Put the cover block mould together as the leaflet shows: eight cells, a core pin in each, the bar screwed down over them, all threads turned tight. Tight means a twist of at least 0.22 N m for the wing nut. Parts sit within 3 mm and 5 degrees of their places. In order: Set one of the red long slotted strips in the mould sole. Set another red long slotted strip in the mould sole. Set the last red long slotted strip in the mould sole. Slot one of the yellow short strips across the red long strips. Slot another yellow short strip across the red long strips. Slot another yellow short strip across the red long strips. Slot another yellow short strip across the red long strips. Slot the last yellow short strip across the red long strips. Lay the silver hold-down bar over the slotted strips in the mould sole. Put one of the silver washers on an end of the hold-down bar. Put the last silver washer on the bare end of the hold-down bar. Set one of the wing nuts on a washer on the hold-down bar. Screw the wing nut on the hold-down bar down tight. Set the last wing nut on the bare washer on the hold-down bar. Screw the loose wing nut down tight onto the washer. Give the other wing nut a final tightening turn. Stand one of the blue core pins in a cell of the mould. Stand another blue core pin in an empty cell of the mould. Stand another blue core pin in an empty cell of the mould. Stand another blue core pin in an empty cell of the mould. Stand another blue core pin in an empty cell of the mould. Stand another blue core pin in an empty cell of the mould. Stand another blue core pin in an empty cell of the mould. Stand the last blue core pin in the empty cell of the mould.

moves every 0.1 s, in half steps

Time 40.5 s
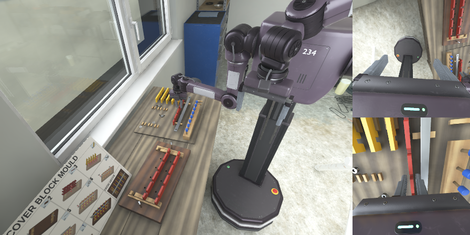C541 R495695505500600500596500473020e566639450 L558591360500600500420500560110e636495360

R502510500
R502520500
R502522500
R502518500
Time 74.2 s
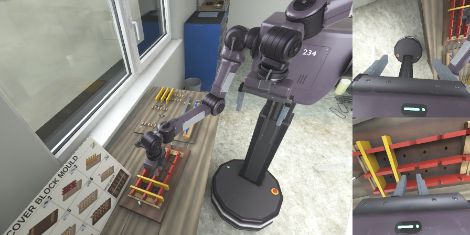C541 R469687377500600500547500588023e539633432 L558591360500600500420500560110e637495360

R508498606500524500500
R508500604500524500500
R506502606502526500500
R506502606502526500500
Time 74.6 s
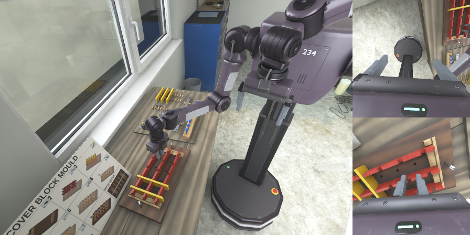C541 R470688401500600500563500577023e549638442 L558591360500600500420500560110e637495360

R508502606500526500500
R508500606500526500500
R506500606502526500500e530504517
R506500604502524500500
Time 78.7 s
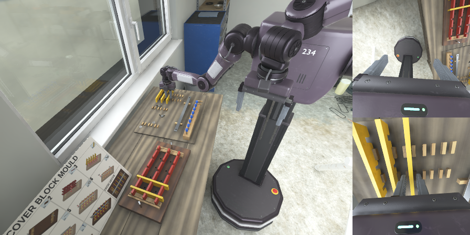C541 R475700542500600499596500471023e537629478 L558591360500600500420500560110e637495360

hold
R502498500500500500477
hold
hold
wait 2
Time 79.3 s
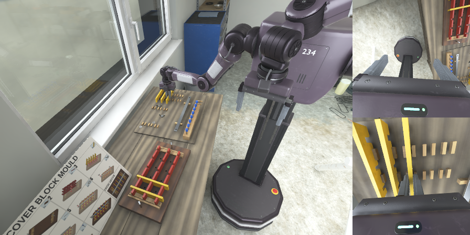C541 R475700542500600499596499471008e537629478 L558591360500600500420500560110e637495360

hold
R504494501
R504484501
R503472494
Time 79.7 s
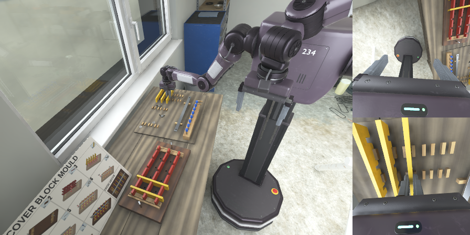C541 R475699542500600499596499471008e537630477 L558591360500600500420500560110e637495360

R502460474500494500500
R502456448500488500500
R502466421500480500500
R501478403500474500500
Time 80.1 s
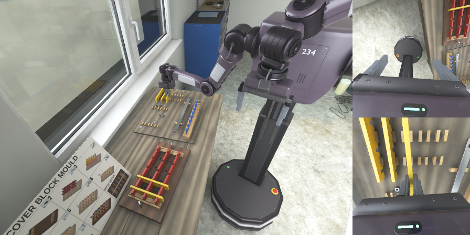C541 R475691531500600500598500480008e542634470 L558591360500600500420500560110e637495360

R500486397500474500500
R502488397498474500500
R502488395498472500500
R500488397498472502500
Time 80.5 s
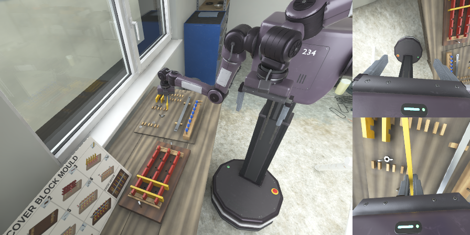C541 R475688508500600500600500501008e551638459 L558591360500600500420500560110e637495360

R502490397498474500500e529506458
R502488397500474500500
R500488395500472500500
R502488395498472500500
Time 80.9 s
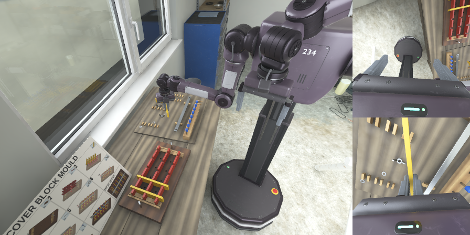C541 R475685485500600500598500522008e559639452 L558591360500600500420500560110e636495360

R502488397498474500500
R500488397500474502500
R502488397500472500500
R502488397498472500500
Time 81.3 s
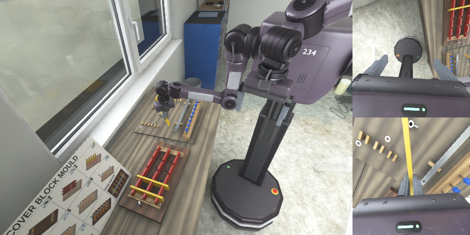C541 R475683461500600500591500542008e564639449 L558591360500600500420500560110e636495360

R500488397498474500500
R500488397500474500500
R502488397500474502500
R502488397498472502500
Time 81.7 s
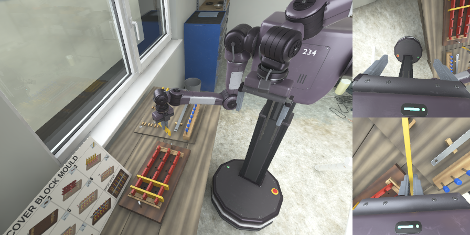C541 R474681438500600500580500559008e564639448 L558591360500600500420500560110e636495360

R502488397498472500500
R502488397500474500500
R500486395500474500500
R500486395498472500500
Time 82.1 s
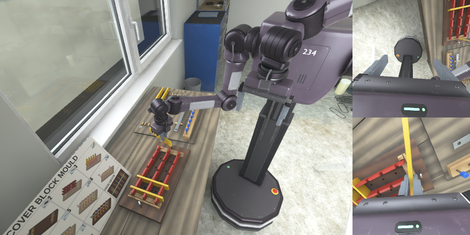C541 R474679415500600500566500575008e558639446 L558591360500600500420500560110e636495360

R502488397498472500500
R502488397500474500500
R502490397500474502500
R501496401498474502500
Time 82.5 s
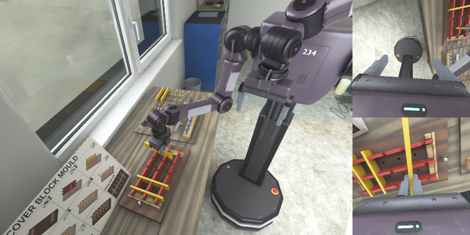C541 R474677392500600501549500587008e550637439 L558591360500600500420500560110e637495360

R501516417498478500500
R502532438498484500500
R503534466498490500500
R502528486
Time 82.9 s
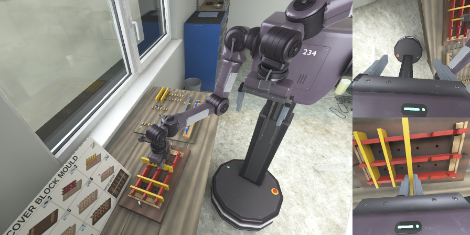C541 R474683377501600500537500593008e545635434 L558591359500600500420500560110e637495360

R503518496500500502500
R502510500500500502500
hold
R504502501
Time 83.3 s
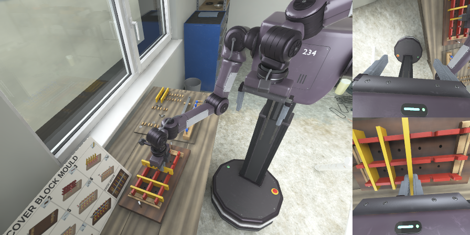C541 R474686377500600500537500593008e544635434 L558591360500600500420500560110e637495360

hold
hold
hold
R502498502
R500500502
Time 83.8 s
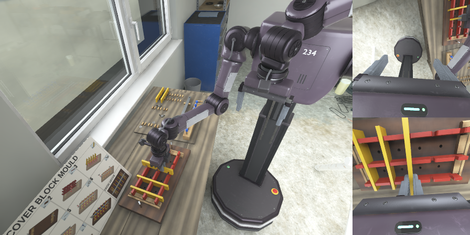C541 R474686377500600499537500593008e544635435 L558591360500600500420500560110e637495360

hold
R502498500502500500500
hold
hold
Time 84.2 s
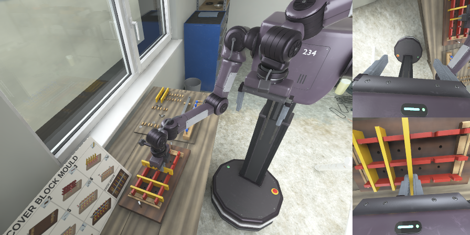C541 R474686377500600500537500593008e544635435 L558591360500600500420500560110e637495360

R502500498
R502502498
R502510500
R504520501
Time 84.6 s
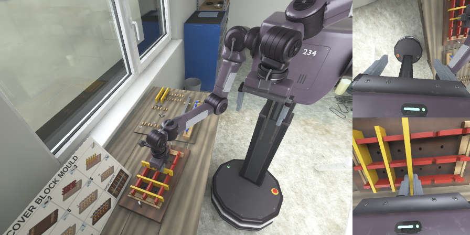C541 R474688377500600500537500593008e543635435 L558591360500600500420500560110e637495360

R504524501
R502522500
R502522500
R502522500
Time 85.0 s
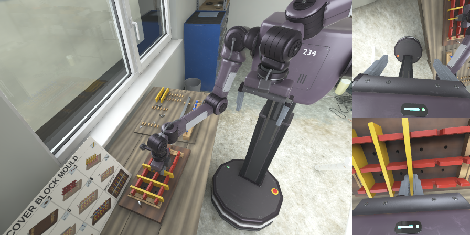C541 R474694377500600500537500593008e543635435 L558591360500600500420500560110e637495360

R504518503
R502512500
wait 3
R504500501500500500512
hold
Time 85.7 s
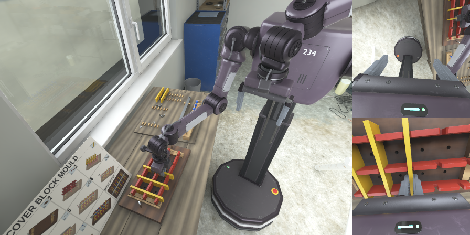C541 R474697377500600500537500593008e543635435 L558591360500600500420500560110e637495360

hold
hold
hold
hold
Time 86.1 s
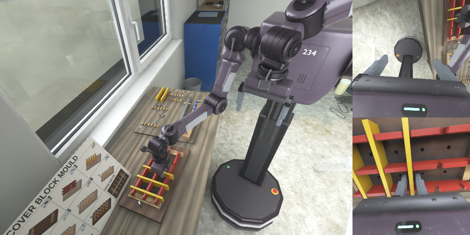C541 R474697377500600500537500593020e543635435 L558591360500600500420500560110e637495360

R502492502
R502488502
R502482500
R502474500
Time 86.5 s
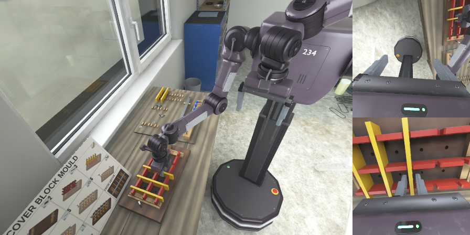C541 R474694377500600500537500593020e543635435 L558591360500600500420500560110e637495360

R502464514500504502503
R502460541500510500500
R501468569500518500500
R500484591500524500500
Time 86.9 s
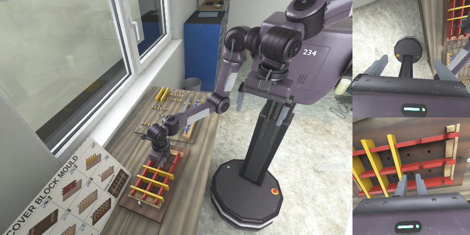C541 R473687388500600500546500589022e547636439 L558591360500600500420500560110e637495360

R498496605500526500500
R495500609500526500500
R495502607500528500500
R498502605502528500500e526504516
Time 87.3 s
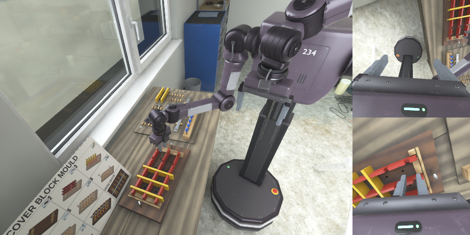C541 R472688412500600500564500577023e555639446 L558591360500600500420500560110e637495360

R498500605502526500500
R497500607500526500500
R497500607500528500500
R497502607502528500500
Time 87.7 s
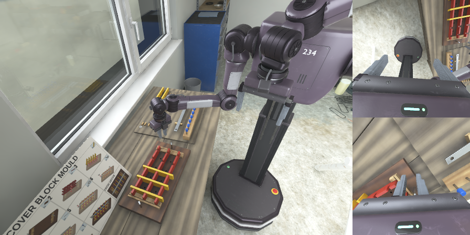C541 R471688435500600500578500562023e560639448 L558591360500600500420500560110e637495360

R497502607502526500500
R497500607500526500500
R496500605500528500500
R496500605502528500500
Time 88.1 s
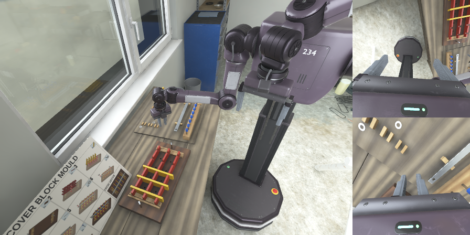C541 R469689459500600500590500544023e560639449 L558591360500600500420500560110e636495360

R497500607502528502500
R497500607502526502500
R497500607502526500500
R497500607500526500500
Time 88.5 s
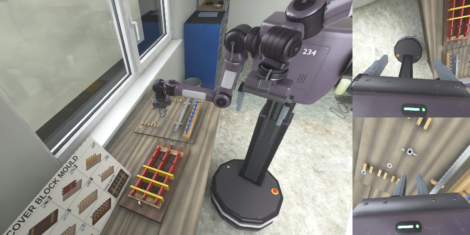C541 R468689483500600500597500525023e555639453 L558591360500600500420500560110e637495360

R497500607500528500500
R495500607502528500500
R497500607502526500500
R497500607502526500500
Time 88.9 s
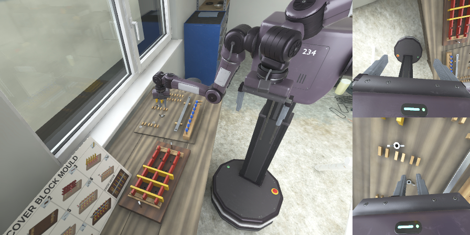C541 R467690506500600500600500504023e547637460 L558591360500600500420500560110e637495360

R497500607502528500500
R497500607500528502500
R498500605500526502500
R498500601502526500500
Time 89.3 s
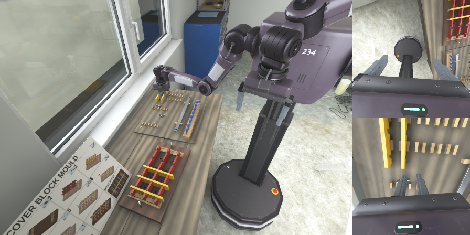C541 R466691530500600500599500484023e537632471 L558591360500600500420500560110e637495360

R499504587502522500500
R500506567502516500500
R501508545502512500500
R502508529502508500500
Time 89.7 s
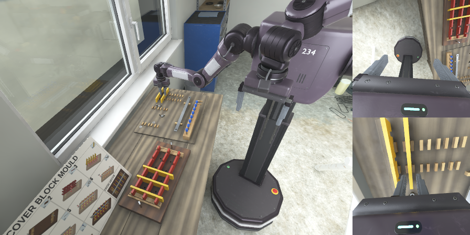C541 R465693543500600500596500472023e531625481 L558591360500600500420500560110e637495359

R502508514
R503506509500502502500
R503504505
R502502500
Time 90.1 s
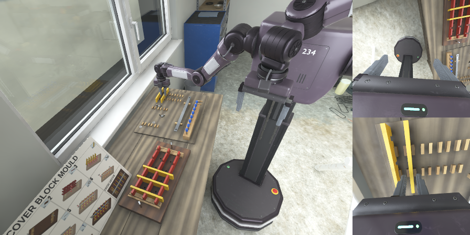C541 R465695545499600500596501470023e530624483 L558591360500600500420500560110e637495359

hold
hold
hold
R504514501
R504528501500498498500
